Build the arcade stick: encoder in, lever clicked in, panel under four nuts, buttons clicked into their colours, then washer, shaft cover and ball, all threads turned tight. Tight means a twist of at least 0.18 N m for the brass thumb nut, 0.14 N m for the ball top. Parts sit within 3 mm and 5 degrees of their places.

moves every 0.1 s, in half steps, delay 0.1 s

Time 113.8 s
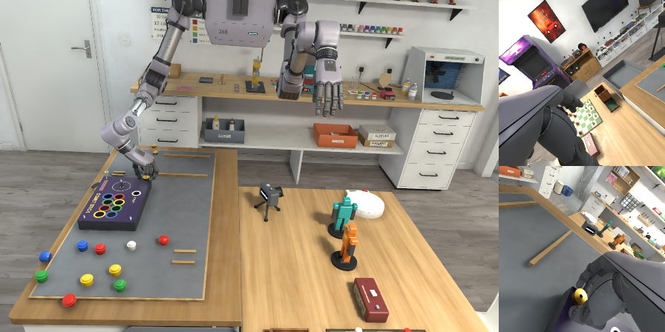C529 R408695563499600499599501513030t515524625i522569625m505569625r489540566l473538559e408617628 L559592514500600500500500600096t515512623i526395624m505394625r484394622l460398603e546601591

R502498501503392499500
R503498499504394501500
R503498499503400503500
R503498499502434501500
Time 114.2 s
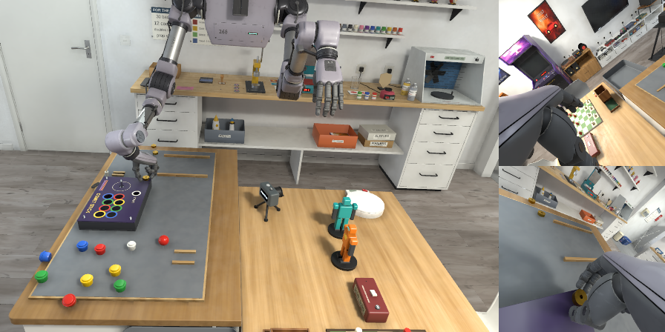C529 R409694563501600499553500585030t515524625i522569625m505569625r489540566l473538559e425613607 L559591514500600500500500600096t515512623i526395624m505394625r484394622l460398603e546601591

R502498501502472501500
hold
hold
hold
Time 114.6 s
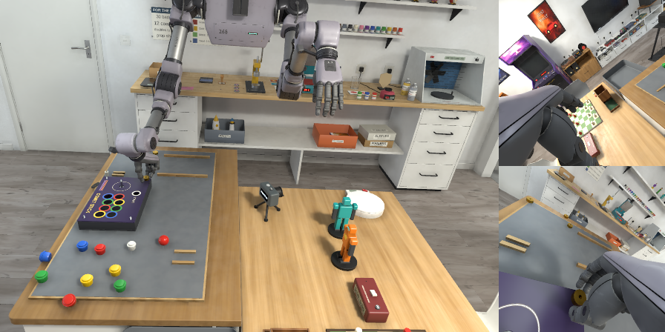C529 R409694563500600500534500594030t515524625i522569625m505569625r489540566l473538559e427613606 L559592514500600500500500600096t515512623i526395624m505394625r484394622l460398603e546601591

hold
R500500500500502500500t500504500i500499501m500498501
Rt500506500i500495501m500496501
Rt500506500i500496500m500495500
R500500500500502500500t500505500i499494500m500494500
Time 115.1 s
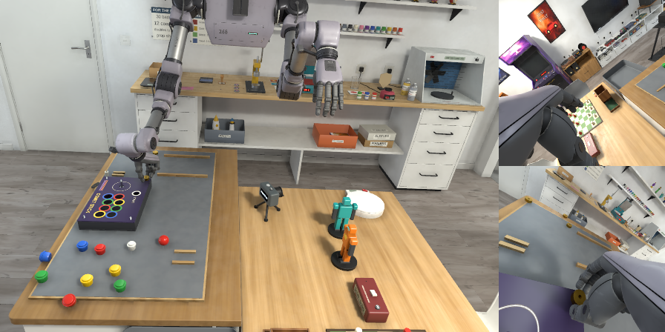C529 R409694563500600500535500594023t515528625i522566626m505566626r489540566l473538559e427612606 L559592514500600500500500600096t515512623i526395624m505394625r484394622l460398603e546601591

Rt500503499i500498499m500498499
Rt501507498i500496499m500497498r500500498l500500498
R500500500500502500500r500500497
R500500500500506500500t501509498i500496499m500496499r500500497l500500497
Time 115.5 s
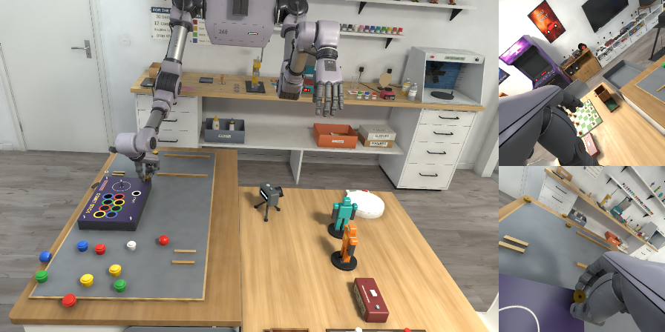C529 R409694563500600500535500593020t515530625i522564625m505564625r489540565l473538559e427612606 L559592514500600500500500600096t515512623i526395624m505394625r484394622l460398603e546601591

R500500500500522500500r500500497
R499500502500544500500i500495499r500500497l500500498
R499500502500572500500r500500497l500500498
R499500502500594500500r500501497l500500498
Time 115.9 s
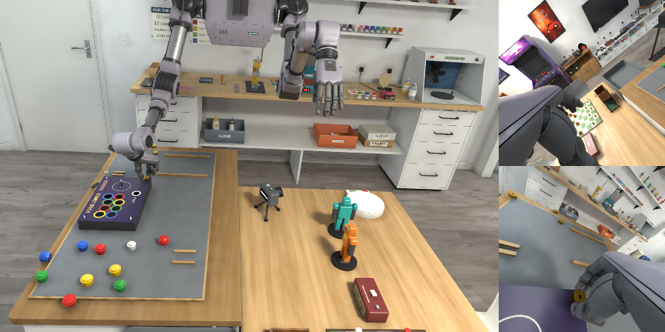C529 R409694563500600500557500582019t515530625i522564625m505564625r489540560l473538555e421613609 L559591514500600500500500600096t515512623i526395624m505394625r484394622l460398603e546601591

R499500502500600500500t501509497m500496498r500501497l500501498
R500500500499604497500l500501498
R500500500499606497500
R500500500499604497500t502509498r500501499l500501498
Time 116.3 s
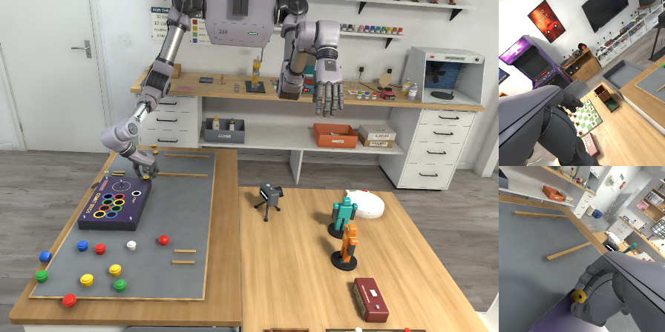C529 R409694563499600500598501521018t514530624i522564625m505564625r488541557l473539553e409617627 L559592514500600500500500600096t515512623i526395624m505394625r484394622l460398603e546601591

R502500501498606499500
R502500501498604499500
R502500501498606499500
R500500500498604499500
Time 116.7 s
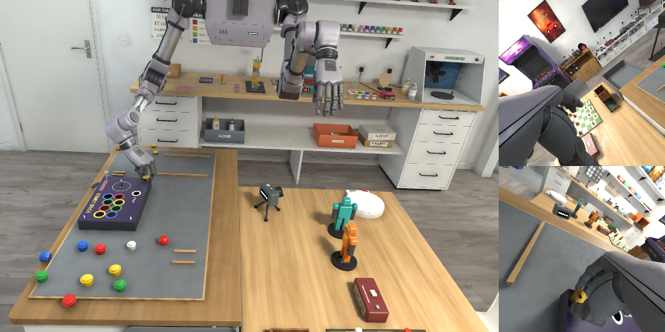C529 R409694563500600501585501447018t515530624i522564625m505564625r488542556l472540551e404619649 L559592514500600500500500600096t515512623i526395624m505394625r484394622l460398603e546601591

R502500501497606501500
R502500501497604501500
R500500500497604501500
R500500500499604502500
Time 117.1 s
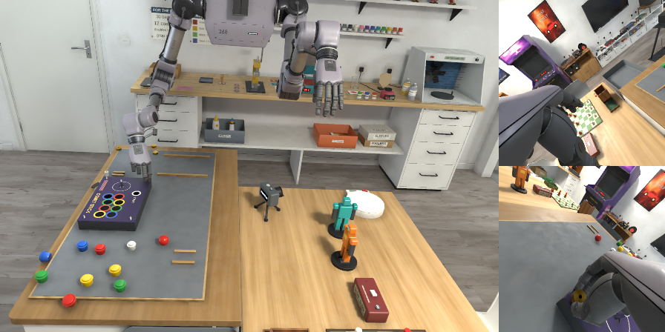C529 R409694563501600501531501405018t515530624i522564625m505564625r488542556l472540551e413622661 L559592514500600500500500600096t515512623i526395624m505394625r484394622l460398603e546601591

R501500498501604504500
R501500498501604504500
R503500499499604504500
R503500497499606502500
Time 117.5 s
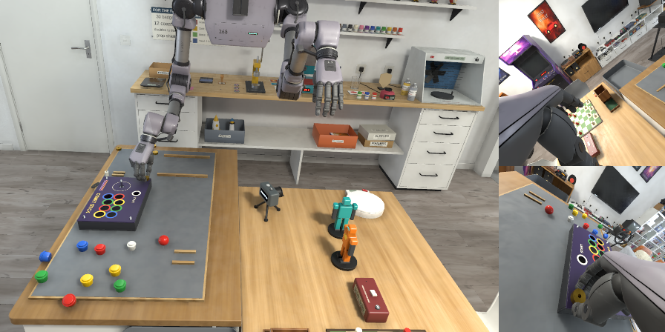C529 R409694564501600501457502410018t513531624i522564626m505563625r488542556l472540551e431625663 L559592514500600500500500600096t515512623i526395624m505394625r484394622l460398603e546601591

R503500497499604502500t506509498i499494498m500498500r500501499l500501500
R503498497501606503500
R502498494501606503500
R502498494501602503500
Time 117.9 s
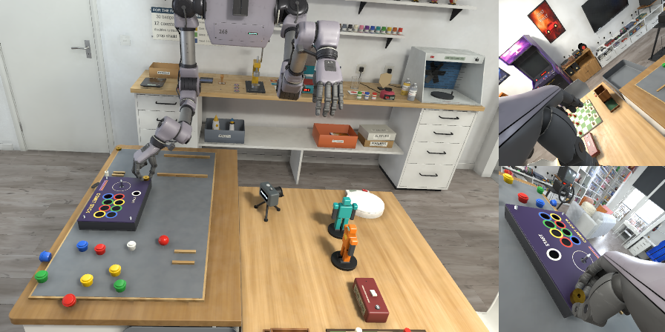C529 R409694564501600500403501476018t513531624i522565625m505563625r488543556l472540551e444626646 L559592514500600500500500600096t515512623i526395624m505394625r484394622l460398603e546601591

R499498496501584503500t507509498
R499498497502560501500
R499498502502532501500
hold
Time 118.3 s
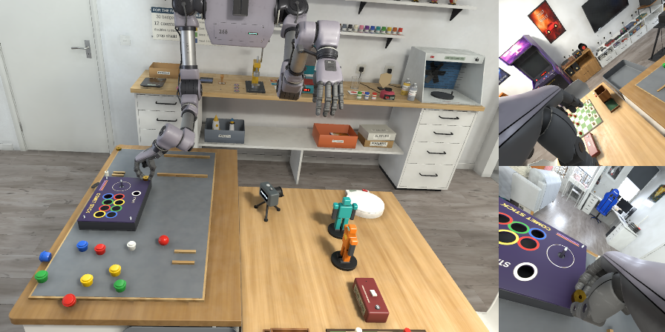C529 R409694563500600499405500530018t515530624i522564625m505563625r488543555l472541551e445624633 L559592514500600500500500600096t515512623i526395624m505394625r484394622l460398603e546601591

hold
Rt502509498
Rt502507498i500496499
Rt501502500i500499500m500499500
R498500499500492500500t501500500i500501500m500501500
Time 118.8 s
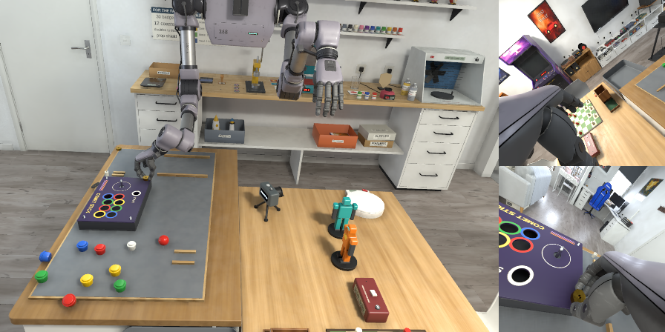C529 R409694563500600500405500532019t515530625i522564625m505563625r488543555l472541551e445624633 L559592514500600500500500600096t515512623i526395624m505394625r484394622l460398603e546601591

R501500498500456500500t501500500
R500500500500418500500t501500500i500501500m500501500
R501502503500400500500t500499500i500501500m500501500
R500500500500398500500t500497500i500503500m500503500
